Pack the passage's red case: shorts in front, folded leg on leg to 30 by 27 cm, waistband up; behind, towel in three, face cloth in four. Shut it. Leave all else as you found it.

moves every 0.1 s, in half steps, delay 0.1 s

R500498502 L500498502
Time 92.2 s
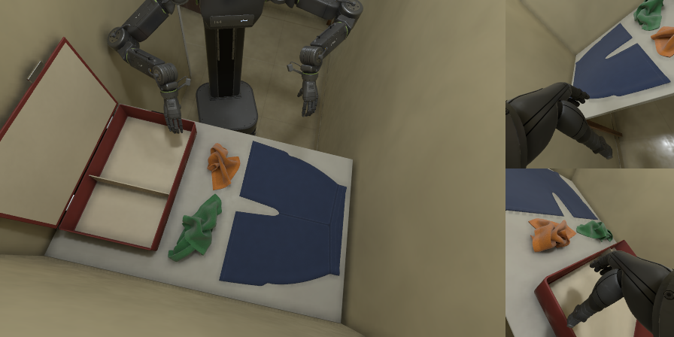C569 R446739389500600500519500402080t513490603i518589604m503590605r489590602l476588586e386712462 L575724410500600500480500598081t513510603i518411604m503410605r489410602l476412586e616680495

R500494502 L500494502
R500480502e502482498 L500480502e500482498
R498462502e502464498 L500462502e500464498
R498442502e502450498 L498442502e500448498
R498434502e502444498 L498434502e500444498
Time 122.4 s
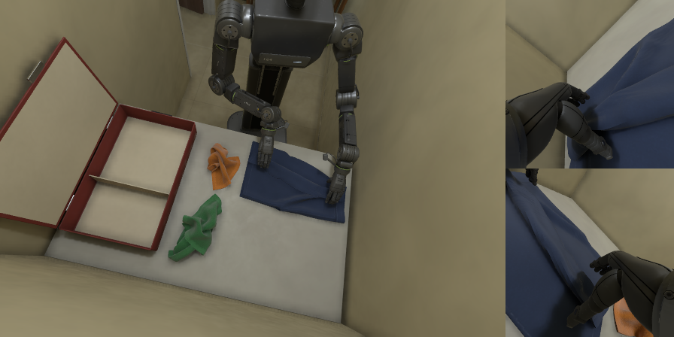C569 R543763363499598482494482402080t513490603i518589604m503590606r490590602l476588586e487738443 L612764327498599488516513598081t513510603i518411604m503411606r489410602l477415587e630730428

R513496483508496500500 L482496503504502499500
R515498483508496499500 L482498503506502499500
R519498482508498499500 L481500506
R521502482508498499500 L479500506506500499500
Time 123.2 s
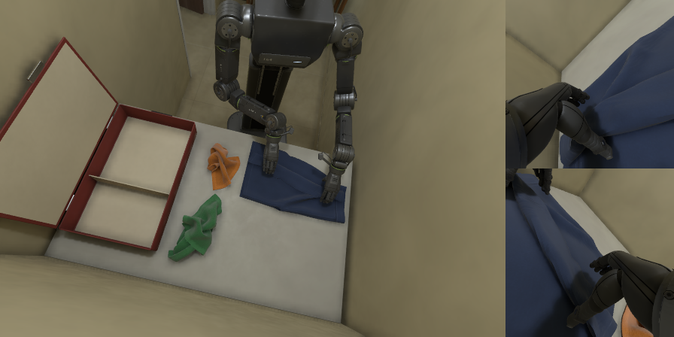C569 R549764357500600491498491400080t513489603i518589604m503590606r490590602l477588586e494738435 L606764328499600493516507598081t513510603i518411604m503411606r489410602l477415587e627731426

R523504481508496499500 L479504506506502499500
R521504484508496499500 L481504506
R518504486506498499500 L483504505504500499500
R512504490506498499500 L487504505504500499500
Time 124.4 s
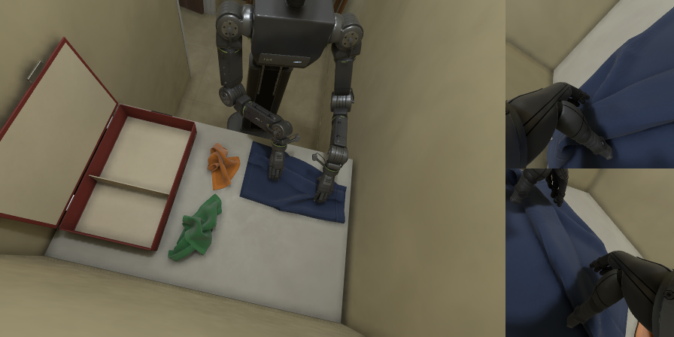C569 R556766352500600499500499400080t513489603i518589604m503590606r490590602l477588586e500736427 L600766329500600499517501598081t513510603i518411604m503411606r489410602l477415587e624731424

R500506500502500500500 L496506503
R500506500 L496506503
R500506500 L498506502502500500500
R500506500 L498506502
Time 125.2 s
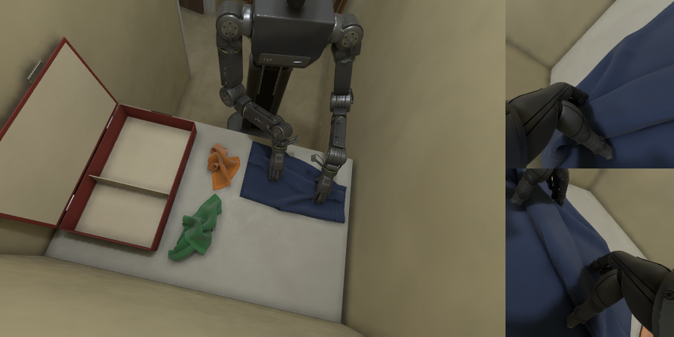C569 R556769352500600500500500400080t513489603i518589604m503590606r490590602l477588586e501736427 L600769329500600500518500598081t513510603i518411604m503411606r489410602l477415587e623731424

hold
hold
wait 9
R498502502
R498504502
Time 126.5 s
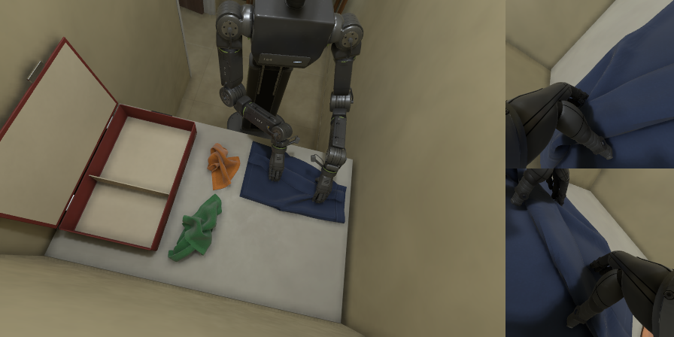C569 R556769352500600500500500400080t513489603i518589604m503590606r490590602l477588586e501736427 L600769329500600500518500598081t513510603i518411604m503411606r489410602l477415587e623731424

hold
hold
hold
hold
hold
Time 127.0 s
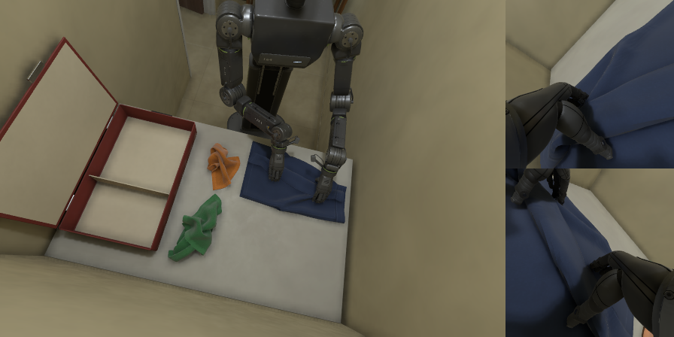C569 R556770352500600500500500400080t513489603i518589604m503590606r490590602l477588586e501736427 L600769329500600500518500598081t513510603i518411604m503411606r489410602l477415587e623731424

B498501500
B497501500
B496502500
B495502500
B493503500
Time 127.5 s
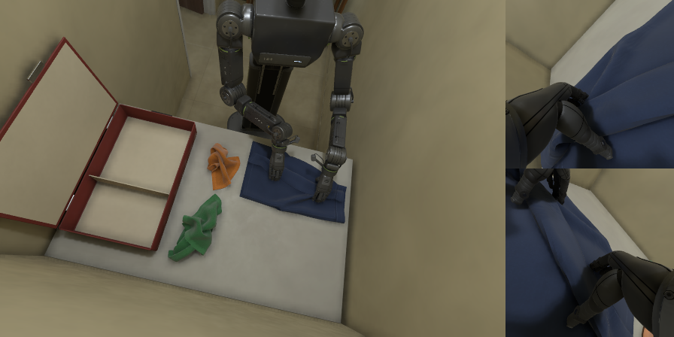C569 R556770353500600500500500400080t513489603i518589604m503590606r490590602l477588586e501736428 L600769330500600500518500598081t513510603i518411604m503411606r489410602l477415587e623731425

B492503500
B492503500
B492503500
B491504500
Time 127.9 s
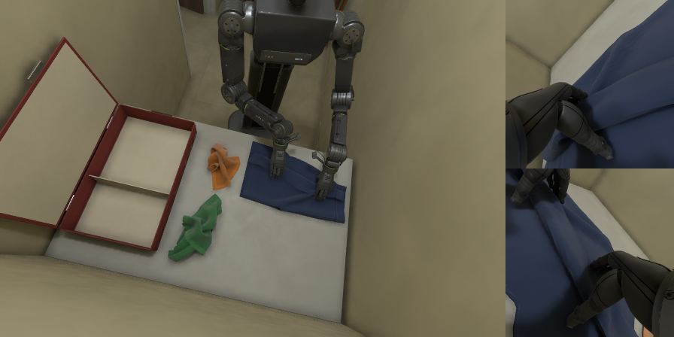C569 R558770356500600500500500400080t513489603i518589604m503590606r490590602l477588586e502736431 L602769333500600500518500598081t513510603i518411604m503411606r489410602l477415587e625731428

B490504500
B490504500
B490504500
B491504500
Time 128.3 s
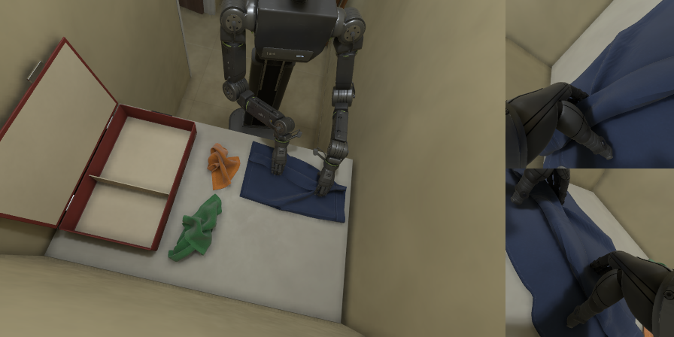C569 R559770360500600500500500400080t513489603i518589604m503590606r490590602l477588586e504736436 L603769337500600500518500598081t513510603i518411604m503411606r489410602l477415587e626731432

B491504500
B491504500
B491503500
B492503500
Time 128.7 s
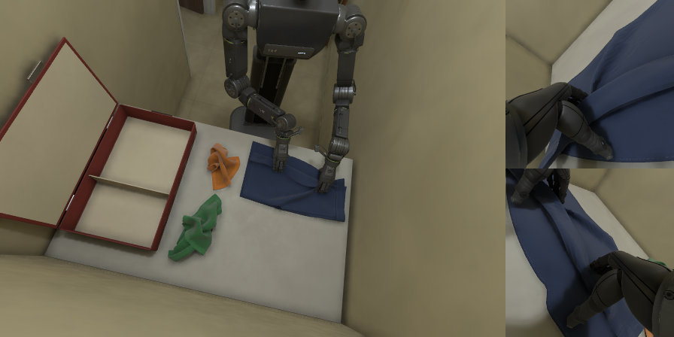C569 R561770363500600500500500400080t513489603i518589604m503590606r490590602l477588586e506736440 L605769341500600500518500598081t513510603i518411604m503411606r489410602l477415587e628731436

B493503500
B494503500
B496502500
B497501500
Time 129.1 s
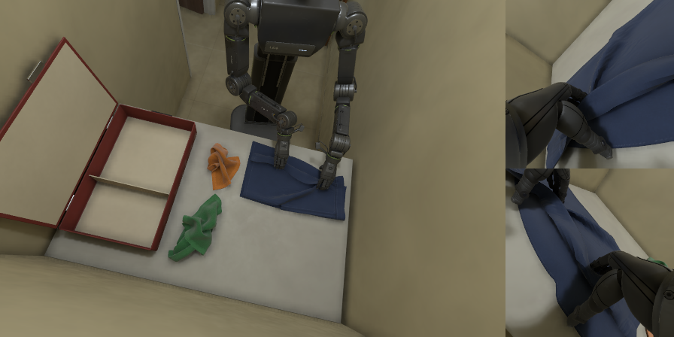C569 R562770367500600500500500400080t513489603i518589604m503590606r490590602l477588586e507736443 L606769345500600500518500598081t513510603i518411604m503410605r489410602l477415587e629731439

B497501500
hold
Li501500500
hold
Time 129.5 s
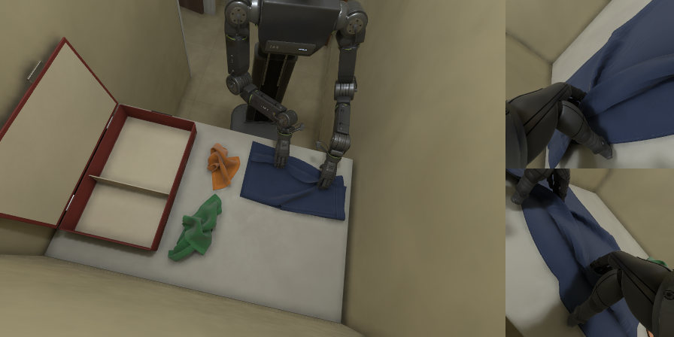C569 R563770368500600500500500400080t513489603i518589604m503590606r490590602l477588586e507736444 L606769346500600500518500598081t513510603i518411604m503410605r489410602l477415587e630731441

hold
Li500499500
hold
hold
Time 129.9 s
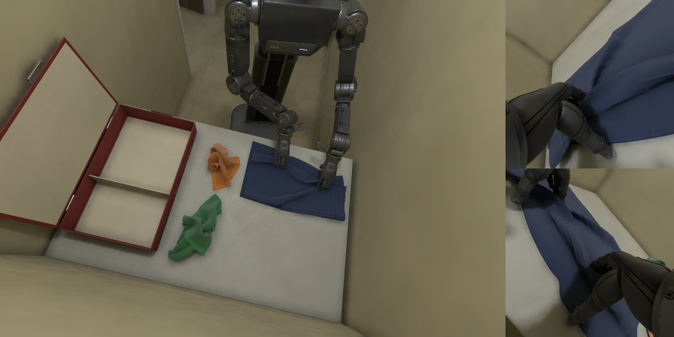C569 R563770368500600500500500400080t513489603i518589604m503590606r490590602l477588586e507736444 L607769346500600500518500598081t513510603i518411604m503410605r489410602l477415587e629731441

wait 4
L498494502
L498488502
L498484502
L498484502
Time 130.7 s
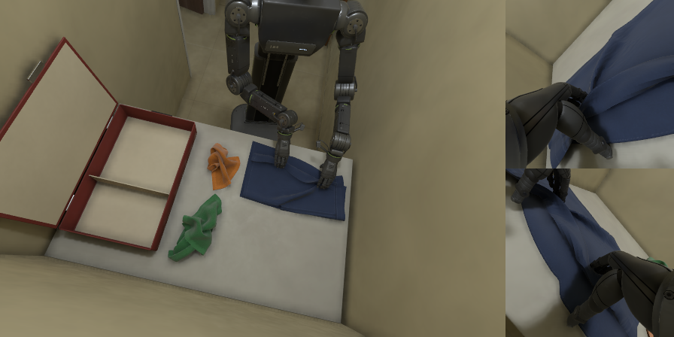C569 R563770368500600500500500400080t513489603i518589604m503590606r490590602l477588586e507736444 L606768346500600500518500598081t513510603i518411604m503410605r489410602l477414587e630731441

L498488502
hold
hold
hold
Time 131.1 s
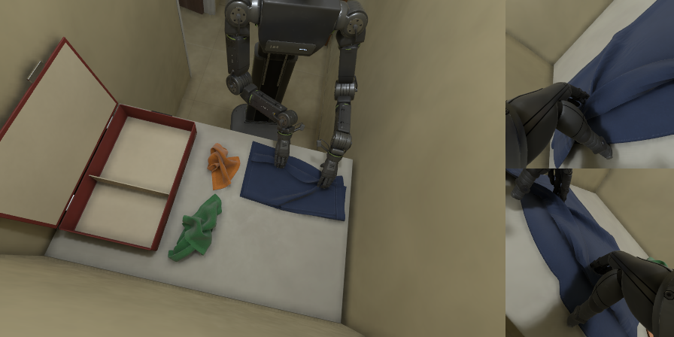C569 R563770368500600500500500400080t513489603i518589604m503590606r490590602l477588586e507736444 L606767346500600500518500598081t513510603i518411604m503410606r489410602l477414587e630731440

hold
B499500500
B498500500
B496501500
B495501500
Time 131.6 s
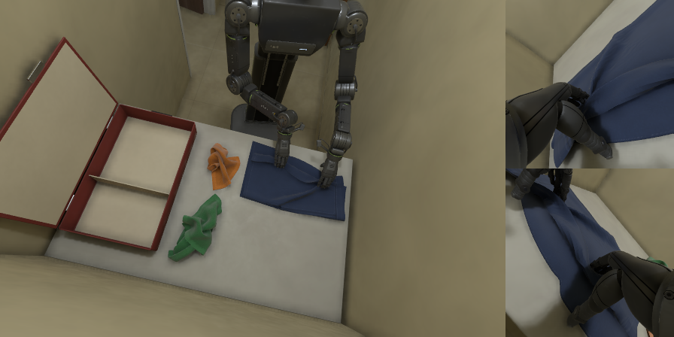C569 R563770369500600500500500400080t513489603i518589604m503590606r490590602l477588586e507736444 L606767346500600500518500598081t513510603i518411604m503410606r489410602l477414587e630731441

L500498502 B494501500
B493501500
B491501500
B490501500
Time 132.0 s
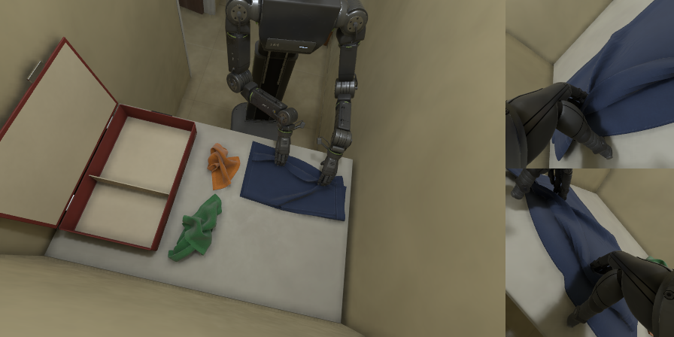C569 R563770372500600500500500400080t513489603i518589604m503590605r490590602l477588586e508736447 L607767349500600500518500598081t513510603i518411604m503410606r489410602l477414587e630731443

B490502500
B490502500
B490501500
Ri499500500 B490501500
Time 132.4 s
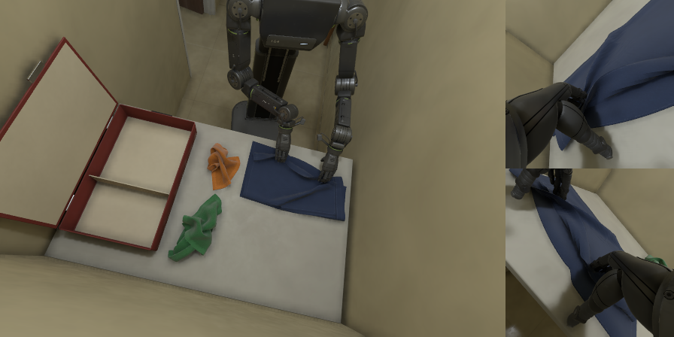C569 R564770376500600500500500400080t513489603i518589604m503590605r490590602l477588586e508736451 L608767353500600500518500598081t513510603i518411604m503410606r489410602l477414587e631731448

B490502500
B491502500
Rm500499500 B491501500
B492501500
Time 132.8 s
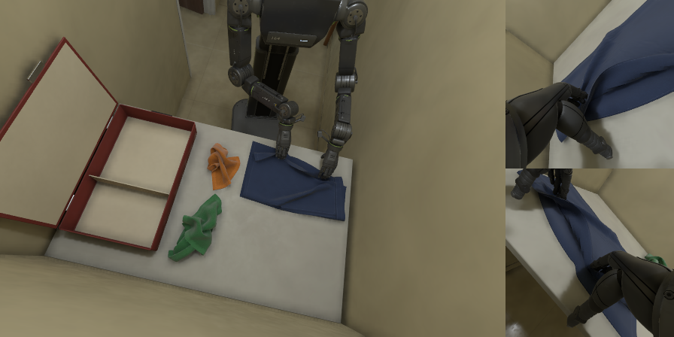C569 R564770380500600500500500400080t513489603i517589604m503591605r490590602l477588586e509736455 L608767358500600500518500598081t513510603i518411604m503410606r489410602l477414587e632731452

B494501500
B495501500
Rm500498500 B496500500
hold
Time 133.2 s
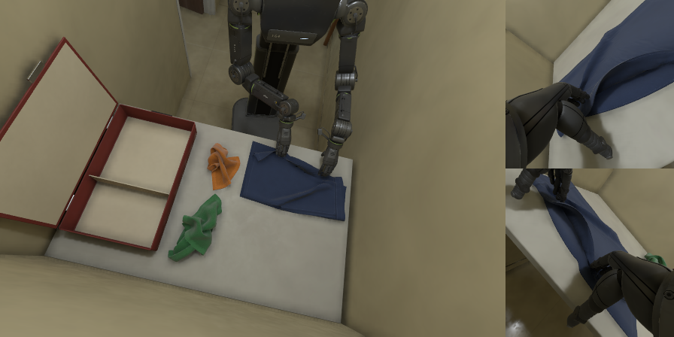C569 R565770383500600500500500400080t513489603i517589604m503590605r490590602l477588586e509736458 L609767360500600500518500598081t513510603i518411604m503410606r489410602l477414587e632731455

hold
Rm501499500 B498501500
B496501500
B496501500
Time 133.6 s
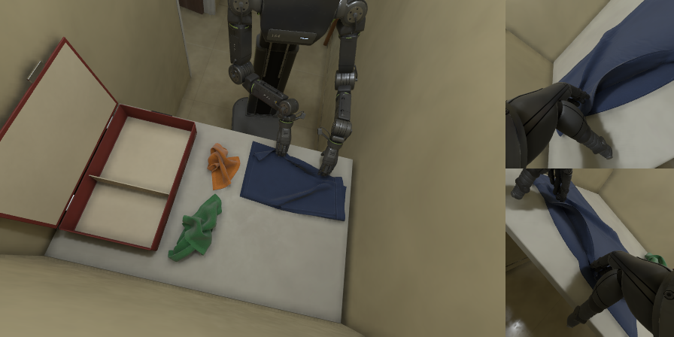C569 R565770383500600500500500400080t513489603i517589604m503589605r490590602l477588586e509736459 L609767361500600500518500598081t513510603i518411604m503410606r489410602l477414587e632731455

hold
hold
Rm499500500
hold
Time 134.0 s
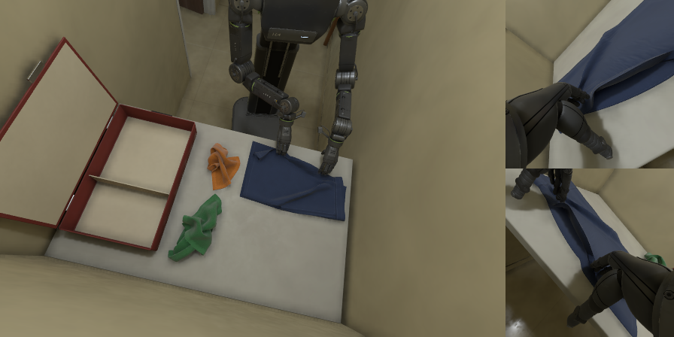C569 R565770385500600500500500400080t513489603i517589604m504589605r490590602l477588586e510736460 L609767362500600500518500598081t513510603i518411604m503410606r489410602l477414587e632731456

hold
hold
hold
hold
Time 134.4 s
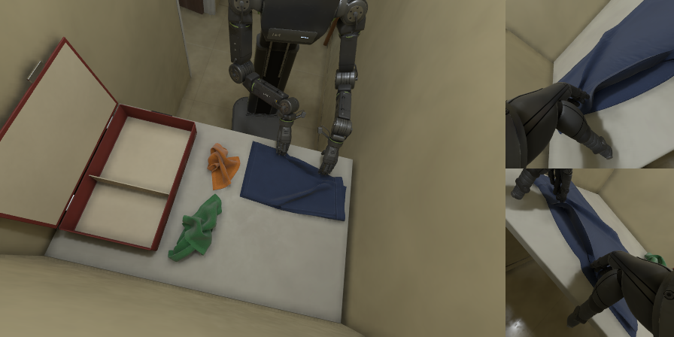C569 R565770384500600500500500400080t513489603i517589604m504589605r490590602l477588586e509736460 L609767362500600500518500598081t513510603i518411604m503410606r489410602l477414587e632731456

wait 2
R498494502498500500500t500508501i500495501m500494500r500495500l500497502 L498494498
R499488504 L495488497
R499484506496498499500i501495501m500494500r500495500l500497502 L495484493
R497482507496498499500t500504501m500499501r500494500l500495502 L493482493
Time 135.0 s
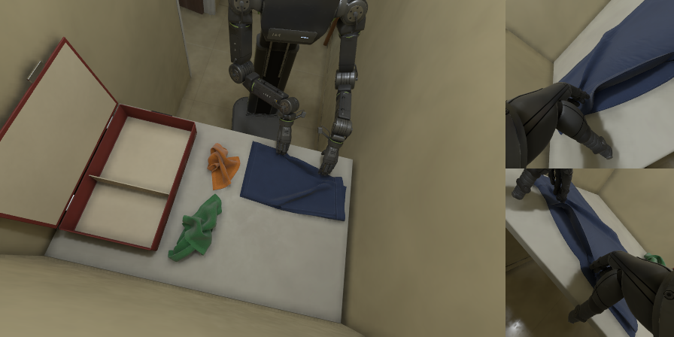C569 R565769384500600499500499400077t513495604i517585605m504585605r490586602l476586587e509736460 L609766361500600500518500598081t513510603i518411604m503410606r489410602l477414587e632731456

R497480507494498499500t500510501i500494501m500497500r500493500l500494503 L491482494
R495480507494498501500t500502500i500499500m500499500r500497500l500498501 L491480494
R495480505494498501500t500505500i500498500m500498500r500498500l500498501 L488480492
R495480505494498501500t500495499i500501499r500502500l500501500 L488482492
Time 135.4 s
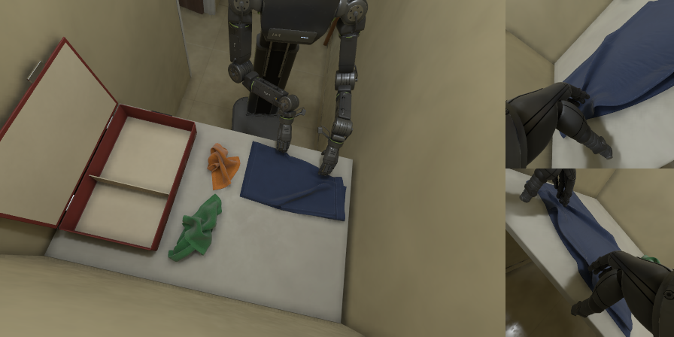C569 R565766385500600496501496400065t513503605i518580606m504582605r490579602l476581590e508736461 L608764360500600500518500598081t513510603i518411604m503410606r489410602l477414587e632730454

R493480505494498499500 L486484492
R493480505494496499500l500502499 L486488492
R491480504494496499500t500498500 L484490493
R488480502496494501500 L482494491
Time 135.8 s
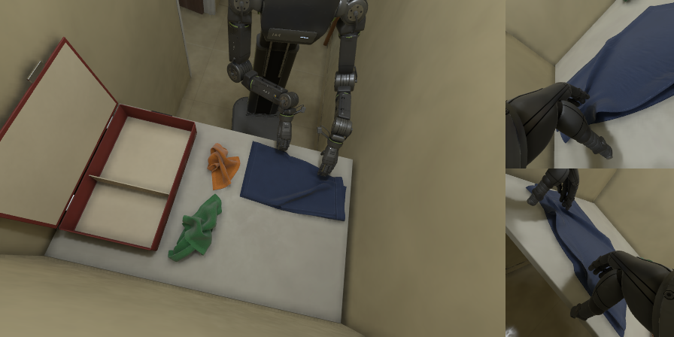C569 R564763386500600493502493400070t513499604i518581605m504581605r490581602l476581589e507736462 L606761359500600500518500598081t513510603i518411604m503410606r489410602l477414587e630730452

R481480497498492500500 L478496492
R476480490498490500500 L472498493
R466480484498488498500 L466500494
R459480477498488498500 L462500493
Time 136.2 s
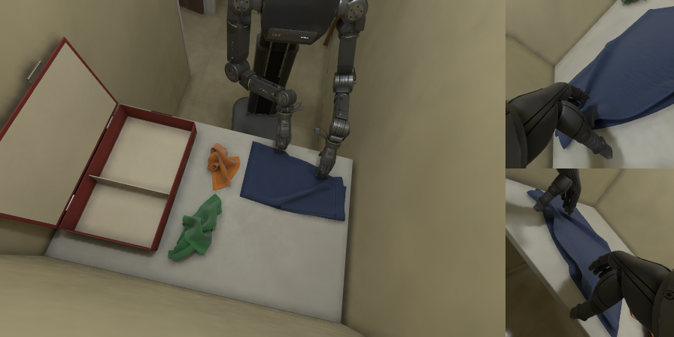C569 R562760385500600491506491401071t513498604i518581605m504581605r490581602l477582589e504736461 L603761357500600500518500598081t513510603i518411604m503410606r489410602l477414587e628730450

R452482471498488500500 L460500493
R449482467498488500500 L458502496e485496487
R444484464498488500500 L461502497e495494487
R444486462498488500500 L465504498e500494488
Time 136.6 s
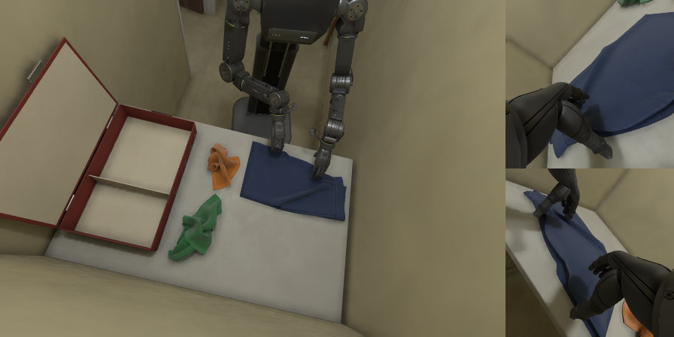C569 R555758381501600490513490401071t513498604i518581605m504581605r490581602l477582589e497735459 L596761356500600500518500598081t513510603i518411604m503410606r489410602l477414587e625730448

R442486462498486500500 L472504501
R442488462500486500500 L478506504
R442490460500486500500 L483510507
R439492457500486500500 L488516510
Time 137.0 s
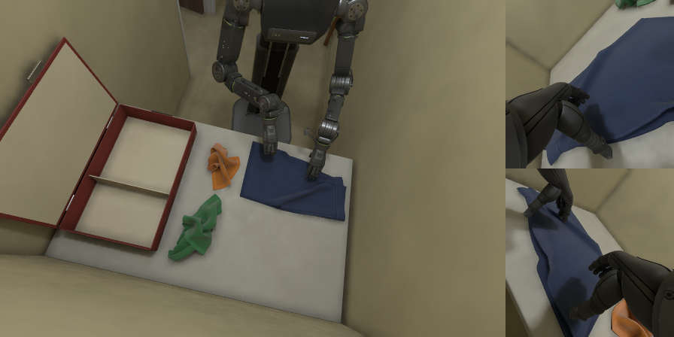C569 R545756374502599490521490403071t513498604i518581605m504581605r490581602l477582589e489733455 L592762355500600500517500598081t513510603i518411604m503410606r489410602l477414587e624729447

R439494457500486498500 L490520514
R438494455500486500500 L493522516
R445494458500486500500 L495520517
R454494460498486500500 L497516519
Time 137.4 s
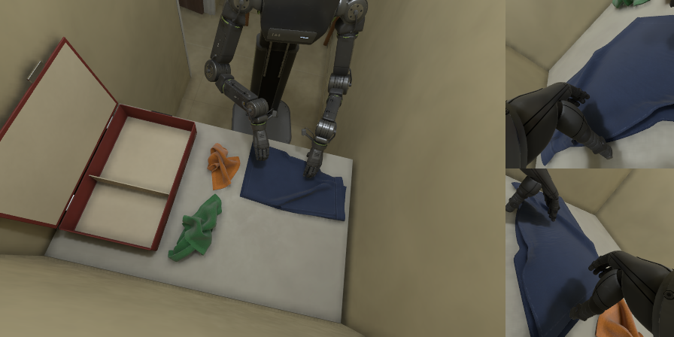C569 R536755367503599490528490405071t513498604i518581605m504581605r490581602l477582589e482730452 L590765357500600500518500598081t513510603i518411604m503410606r489410602l477414587e624730448

R465496466 L499512518
R474498468498492500500 L502508520
R480498471500494500500 L502504522
R480498471500494500500 L502502522
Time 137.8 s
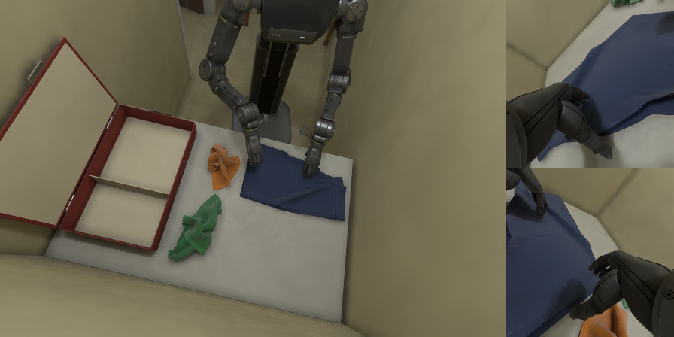C569 R529754361504599490534489407071t513498604i518581605m504581605r490581602l477582589e477726448 L589767360500600500518500598081t513510603i518411604m503410606r489410602l477414587e624731451

R483498473500494500500 L503502524
R483498475500494500500 L501502524
R485498476500494500500 L503500526
R488498478500494498500 L503500526
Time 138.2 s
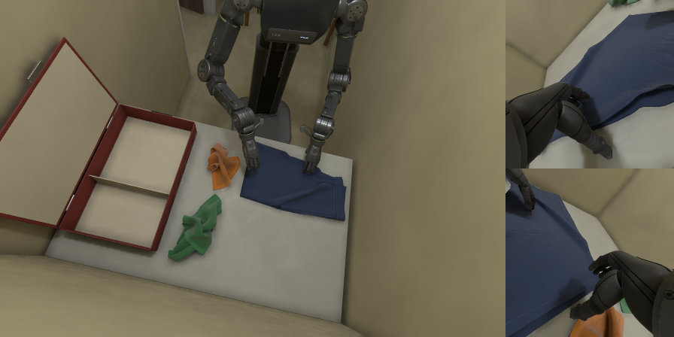C569 R526754356504599491538490408071t513498604i518581605m504581605r490581602l477582589e476724445 L590768363500600500518500598081t513510603i518411604m503410606r489410602l477414587e625732454

R488498478498494500500 L503500528
R490498480 L503500528
R491498483500496500500 L503500528
R491498485500494500500 L505500528
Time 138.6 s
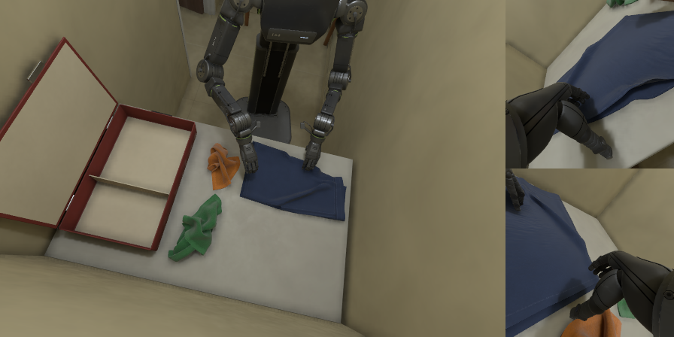C569 R524754352504599490541489409071t513498604i518581605m504581605r490581602l477582589e475722442 L590768367500600500518500598081t513510603i518411604m503410606r489410602l477414587e626733458

R493498487 L505500528
R494500489500496500500 L505500528
R496498491500496500500 L505500528
R497498493500496500500 L505500528
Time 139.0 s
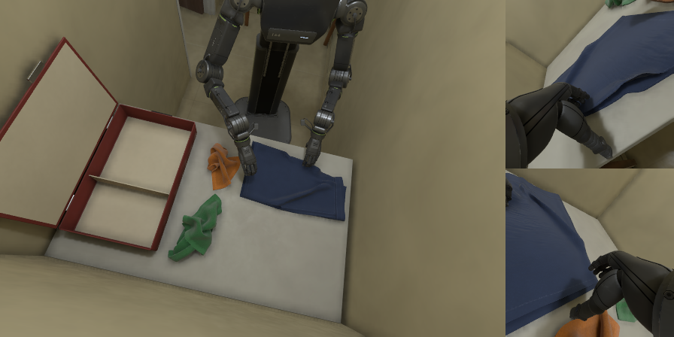C569 R523754350505599491543490410071t513498604i518581605m504581605r490581602l477582589e475721440 L591768372500600500517500598081t513510603i518411604m503410606r489410602l477414587e628734462

R497498493498496500500 L505500526
R497498494498496500500 L505500526
R497498496500496500500 L504500524
L504498522
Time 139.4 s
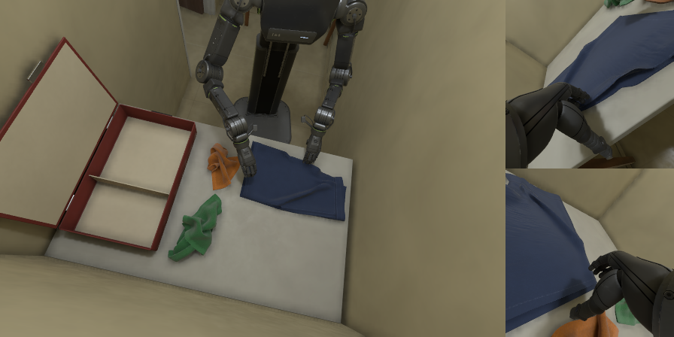C569 R522754348505599490545489411071t513498604i518581605m504581605r490581602l477582589e475720439 L592768376500600500518500598081t513510603i518411604m503410606r489410602l477414587e629734465

R500500500500498500500 L503498516
L502500510
hold
R500498502
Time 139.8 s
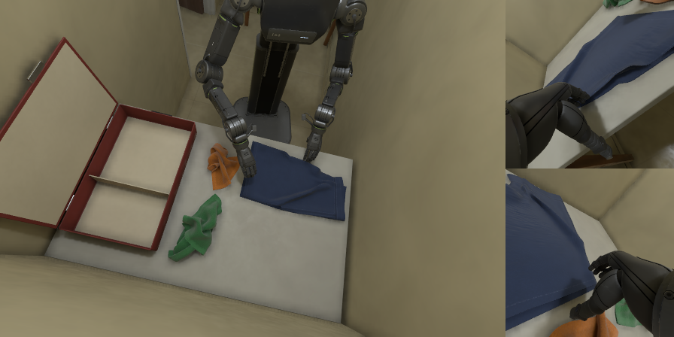C569 R522754348505599491546490412071t513498604i518581605m504581605r490581602l477582589e475720438 L592768378500600500518500598081t513510603i518411604m503410606r489410602l477414587e630735468

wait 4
R502498502
hold
hold
hold
L500500502
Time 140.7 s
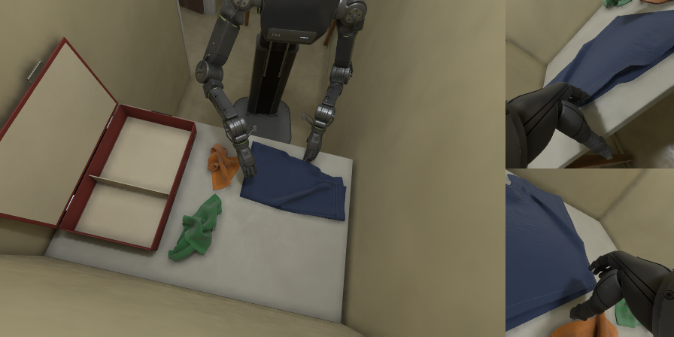C569 R522754348505599491546489412071t513498604i518581605m504581605r490581602l477582589e475720438 L592768378500600500518500598081t513510603i518411604m503410606r489410602l477414587e630735468

hold
L500502502
L500502502
L500504502
hold
L500502502
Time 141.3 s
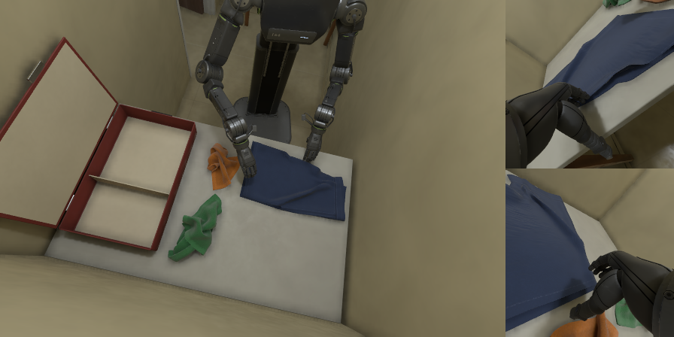C569 R522754348505599491546489412071t513498604i518581605m504581605r490581602l477582589e475720438 L592769378500600500518500598081t513510603i518411604m503410606r489410602l477414587e630735468

L500502502
L500502502
L500502502
hold
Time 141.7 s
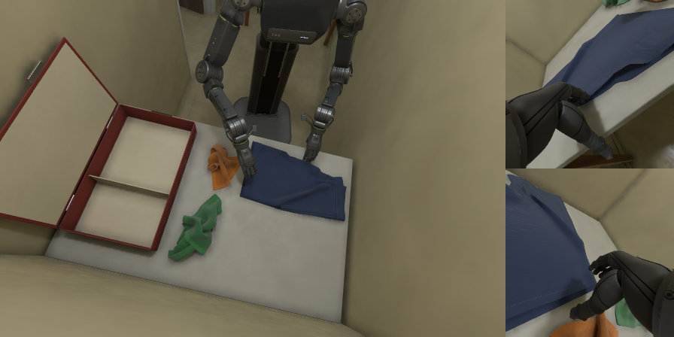C569 R522754348505599491546489412071t513498604i518581605m504581605r490581602l477582589e475720438 L592770378500600500518500598081t513510603i518411604m503410606r489410602l477414587e630735468

hold
hold
L500488500498498500500t500495501i500508501m500506500r500505500l500505503
L500476500t500489501i500514501m500511500r500511500l500510505
L499466496496496501500t500488501i500514501m500511500r500511500l500511504
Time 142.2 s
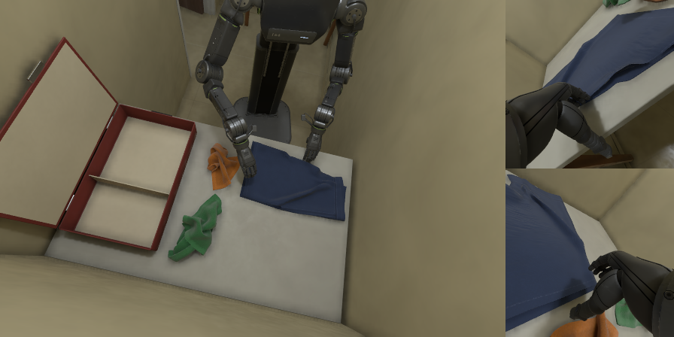C569 R522754348505599491546489412071t513498604i518581605m504581605r490581602l477582589e475720438 L592770378500600500517500598081t513509604i518413605m503412606r489411603l477416588e630735468

L500462492494496501500t500488500i500512500m500511500r500511500l500511502
L501464485494496501500t500489500i500512500m500512500r500511500l500511500
L503468481496494501500t500488500i500511500m500512500r500511500l500506500
L505474473498492500500t500488500i500505500m500512500r500511500l500504500
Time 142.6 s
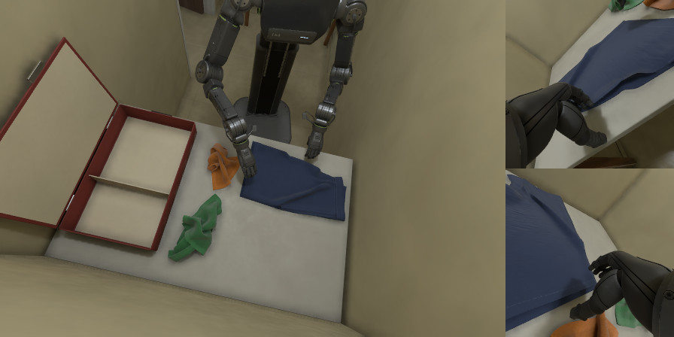C569 R522754348505599491546489412071t513498604i518581605m504581605r490581602l477582589e475720438 L592764377500600497515503599053t513494605i518431605m503427606r489426603l477431592e630735467

L509478462500490500500t500496500i500505500m500505500r500505500l500503500
L515480450500490502500t500497500m500505500r500505500
L519484439500490502500i500502500m500502500
L525486430500490500500t500490498i499505499m500504499
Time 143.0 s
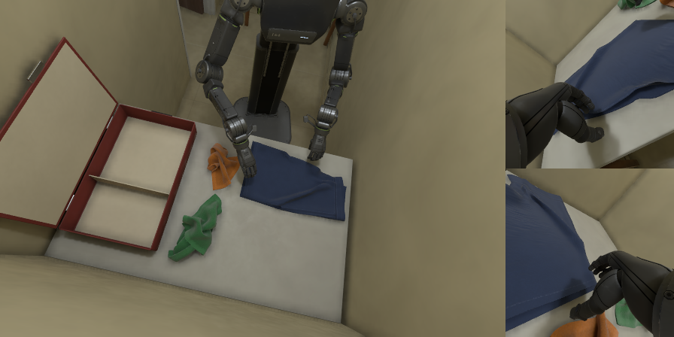C569 R522754348505599491546489412071t513498604i518581605m504581605r490581602l477582589e475720438 L594760370499600497510503599034t513485605i518439605m503438606r489436603l477436592e628734462

L528488423500490500500t500499500i500501500m500501500
L530490421500490500500t500499500i500499500
L530492423500490500500t500503500m500499500
L529494427500492500500t500501500
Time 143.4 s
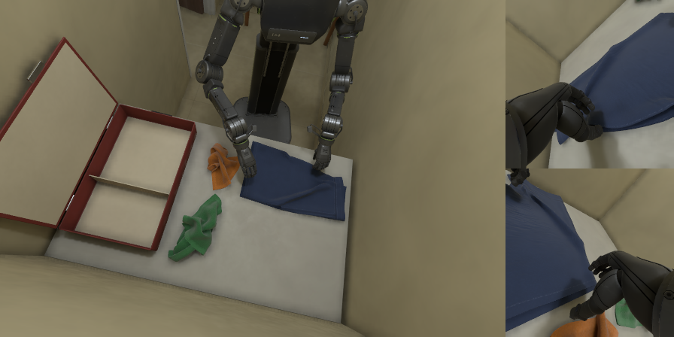C569 R522754348505599491546489412071t513498604i518581605m504581605r490581602l477582589e475720438 L598759357499600498504502600029t513482604i518440605m503439605r490438603l477436592e626731452

L526496436500494500500
L520496455
hold
hold
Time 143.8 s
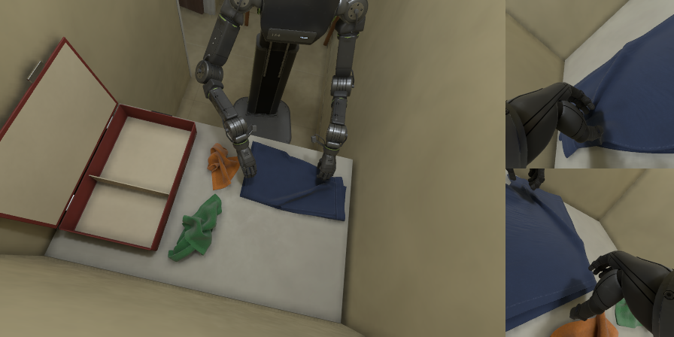C569 R522754348505599491546489412071t513498604i518581605m504581605r490581602l477582589e475720439 L602758347499600499501501600031t513482604i518439605m503439605r490438603l477436592e624727443

hold
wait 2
L500500502500498500500
B501499501
B506496505
